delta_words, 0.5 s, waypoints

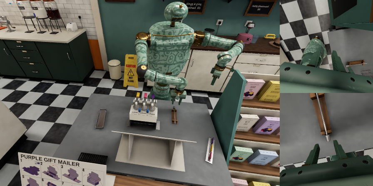R 302 777 774, 0 100 1, -99 0 15, 42. L 585 626 857, -1 100 0, -53 0 -85, 33. Base. Camera 858, 0 66 76, 100 -1 0

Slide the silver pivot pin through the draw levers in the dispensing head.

R left 6 down 54 near 4 tipaway 0 L right 0 B500500500
